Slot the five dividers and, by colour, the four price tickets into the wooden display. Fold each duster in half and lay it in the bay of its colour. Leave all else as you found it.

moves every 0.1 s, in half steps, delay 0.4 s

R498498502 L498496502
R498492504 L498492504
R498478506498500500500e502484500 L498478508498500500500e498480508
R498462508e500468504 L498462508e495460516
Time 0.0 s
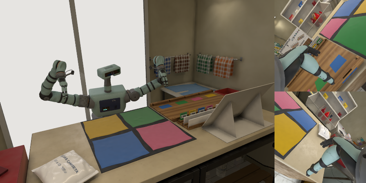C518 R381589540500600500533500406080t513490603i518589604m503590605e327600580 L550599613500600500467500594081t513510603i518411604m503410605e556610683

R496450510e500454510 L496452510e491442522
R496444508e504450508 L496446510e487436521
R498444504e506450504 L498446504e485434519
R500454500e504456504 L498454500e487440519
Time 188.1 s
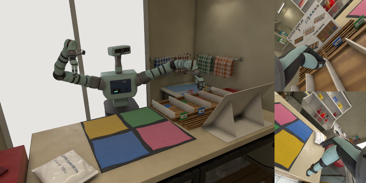C518 R402557545500600500524500403080t513490603i518589604m503590605e352566595 L619607591500600497450503587000t512465605i518457606m503458605e585573683

L526516507496492508500e512532493
L518522499498494510500e513536485
L507526486498496510500e513538477
L495526470498500508500e512532467
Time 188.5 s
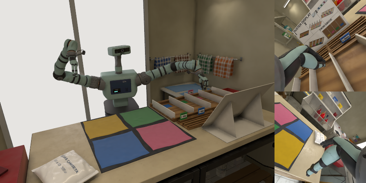C518 R402557545500600500524500403080t513490603i518589604m503590605e352566595 L627608597498600493442505582000t512465605i518457606m503458605e587578686

L486522457500504506500e510526454
L478516447502506506500e507522446
L469508440502508504500e505520440
L461498434502510500500e499510438
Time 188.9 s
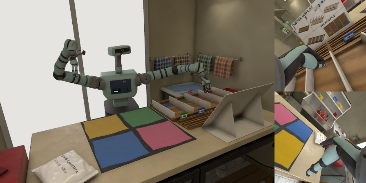C518 R402557545500600500524500403080t513490603i518589604m503590605e352566595 L631614594490599490439502579000t512465605i518457606m503458605e590586683

Re500500500 L457488434502512496500e495496438
Re500500500 L455478436502512494500e493488440
Re500500500 L453470440502512492500e489482441
L456464448502510490500e487480445
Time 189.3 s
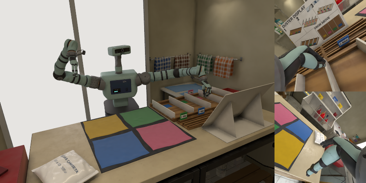C518 R402557545500600500524500403080t513490603i518589604m503590605e352566595 L626618582485599493443497582000t512465605i518457606m503458605e591591672

Re502500498 L462462456503508488500e486478453
L466462462503508488500e486478457
Re502500498 L471464471502506490500e488478467
L477468479500504492500e487476477
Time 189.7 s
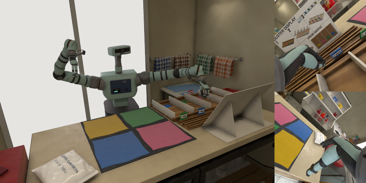C518 R402557545500600500524500403080t513490603i518589604m503590605e352565596 L617614568490599497451497587000t512465605i518457606m503458605e590589659

L483478487500504494500
L490484494
hold
L500496502
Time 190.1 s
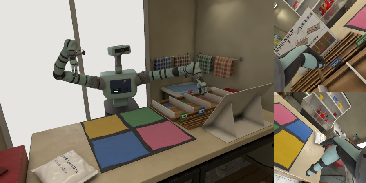C518 R402557545500600500524500403080t513490603i518589604m503590605e352565596 L610606559498600500455499589000t512465605i518457606m503458605e587583650

hold
hold
hold
hold
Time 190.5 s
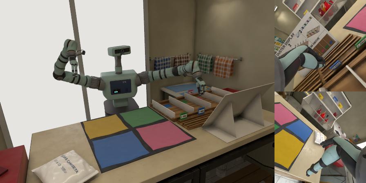C518 R402557545500600500524500403080t513490603i518589604m503590605e352566596 L609604558499600500456499590000t512465605i518457606m503458605e586582648

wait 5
L498504498500500498500
L498514492t501497499i499502499
L501522486t501502499i500496500m500495500
L501528484498500500500t501501500i500498500m500497500
L501536486t501507500i500491500m500492500
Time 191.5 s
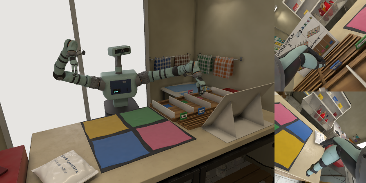C518 R402557545500600500524500403080t513490603i518589604m503590605e352566596 L609604558499600500456500590000t512465605i518457606m503458605e586582648

L500538490t500512500i500489500m500489500
L500536494t500512500i500489500m500489500
L500534496t500508500
L498528498
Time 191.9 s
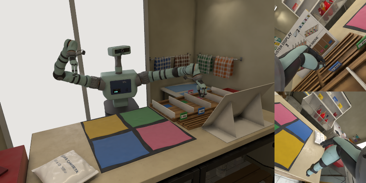C518 R402557545500600500524500403080t513490603i518589604m503590605e352566596 L609609555500600500456500590000t512466604i518455606m503455605e586584646

L498520500
L498510502
hold
hold
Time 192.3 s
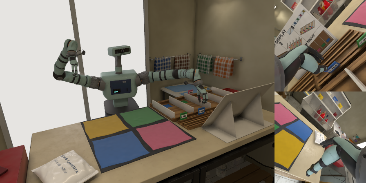C518 R402557545500600500524500403080t513490603i518589604m503590605e352566596 L610618552500600500456500590021t513477605i518444606m503444605e586587645

hold
L500502502
L500510502
L500516504
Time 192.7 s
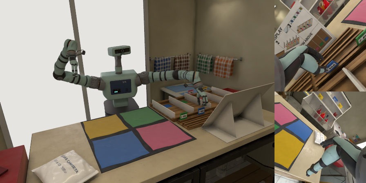C518 R402557545500600500524500403080t513490603i518589604m503590605e352566596 L610622552500600500456500590023t513479605i518443606m503443605e586589645

L500520504
L500522502
L498522502
L498518502
L500512504
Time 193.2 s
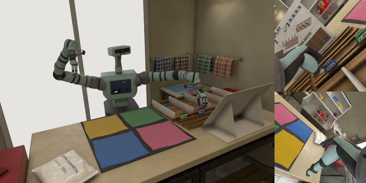C518 R402557545500600500524500403080t513490603i518589604m503590605e352566596 L610624552500600500456500590023t513479605i518443606m503443605e587590646

L500504502
hold
hold
L496496504t500496500i500504500m500503500
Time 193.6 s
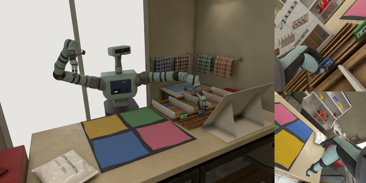C518 R402557545500600500524500403080t513490603i518589604m503590605e352566596 L610630552500600500456500590023t513479605i518443606m503443605e587592646

L496498504t500494500i500506500m500505500
Li500506500
Lt500495500i500507500m500505500
Lt500495500i500507500m500505500
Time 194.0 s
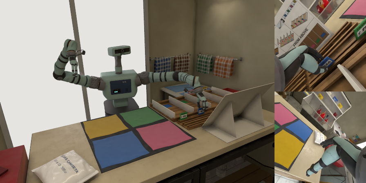C518 R402557545500600500524500403080t513490603i518589604m503590605e352566596 L610631552500600500456500590023t513479605i518443606m503443605e587592646

Lt500495500i500507499m500505500
Lt500495500i500507499m500505500
Lt500495500m500505500
L498494502t500500499i500501500m500505500
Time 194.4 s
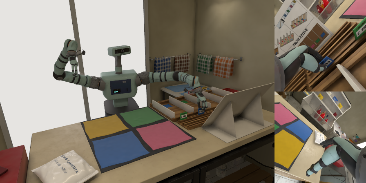C518 R402557545500600500524500403080t513490603i518589604m503590605e352566596 L610631552500600500456500590010t513472605i518451606m503449605e587592646

L498484502t500495498i499503498m500500499
L500472502t500492497i499505498
L500464502
L496462504m501501499
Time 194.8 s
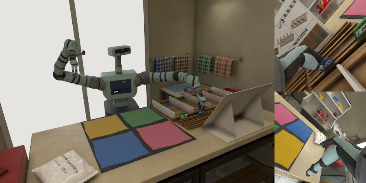C518 R402557545500600500524500403080t513490603i518589604m503590605e352566596 L610631552500600500456500590001t513469605i518456606m503455606e587592646

L492454508t501494498m501503499e496476500
L487448513e500472504
L479446523
L472452533502500500500
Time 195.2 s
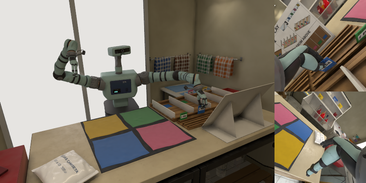C518 R402557545500600500524500403080t513490603i518589604m503590605e352566596 L610625552500600500456500590001t512468604i518456606m503453605e587591646

L466462536
L462476538
L462484540
L460488542
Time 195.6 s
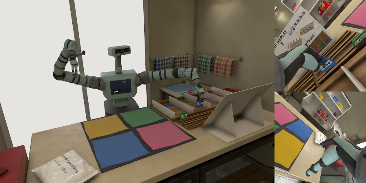C518 R402557545500600500524500403080t513490603i518589604m503590605e352566596 L607615556501600500456501590001t512468604i518456606m504454605e587585648

L460492542
L460494540
L462494536
L466496532
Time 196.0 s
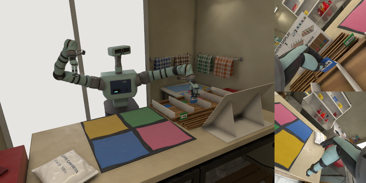C518 R402557545500600500524500403080t513490603i518589604m503590605e352566596 L599610564501600500456500590001t512468604i518456606m504454605e588581657

L471496529
L477496525
L485496515
Lt502494498
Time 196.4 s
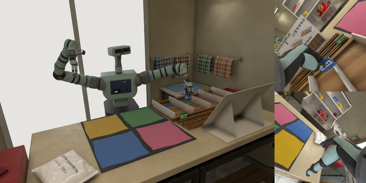C518 R402557545500600500524500403080t513490603i518589604m503590605e352566596 L590609572501600500456500590001t512468604i518456606m504454605e589579665

hold
hold
hold
hold
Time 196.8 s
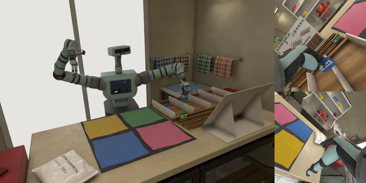C518 R402557545500600500524500403080t513490603i518589604m503590605e352566596 L586609576501600500456500590001t513468604i518456606m504454605e589578669

L500496504
L502496506 B500499500
L504498504 B501497500
L504498504 B501497500
L502496504 B501496500
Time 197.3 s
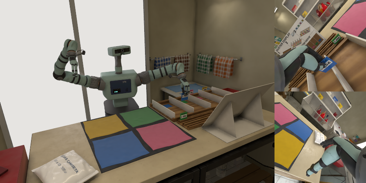C518 R402557545500600500524500403080t513490603i518589604m503590605e352566596 L586609576500600500456500590001t513468604i518456606m504454605e589578669

L506496506 B501495500
L510496508 B502495500
L512496511 B502494500
L514498509 B502493500
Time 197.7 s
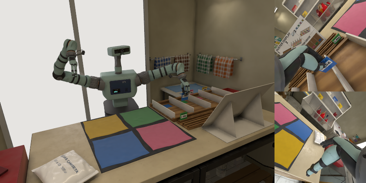C518 R401557544500600500524500403080t513490603i518589604m503590605e351566595 L587610576500600500456500590001t513468604i518456606m504454605e588578669

L512496509 B502492500
L514496511 B502491500
L515496513 B502491500
L515496513 B503490500
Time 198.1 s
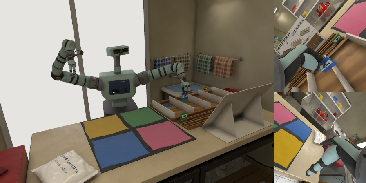C518 R399557543500600500524500403080t513490603i518589604m503590605e349566594 L587609576500600500456500590001t513468604i518456606m504454605e586577670

L517496513 B503489500
L520498511 B503489500
L521498513 B503488500
L523496515 B503487500
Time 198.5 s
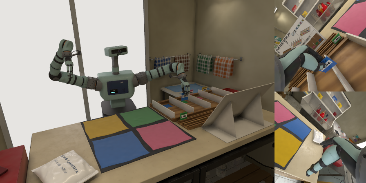C518 R395557541500600500524500403080t513490603i518589604m503590605e346566592 L587609576500600500456500590000t513468604i518456606m504454605e582577670

L521494515 B504487500
L521496517 B504487500
L525498515 B504486500
L527498515 B504485500
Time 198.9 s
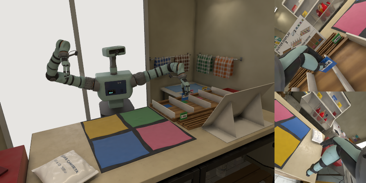C518 R390557538500600500524500403080t513490603i518589604m503590605e341566590 L587610576500600500456500590000t513468604i518456606m504454605e577576670

L525496517 B504485500
L525496517 B504485499
L527496517 B504485499
L527496519 B504484500
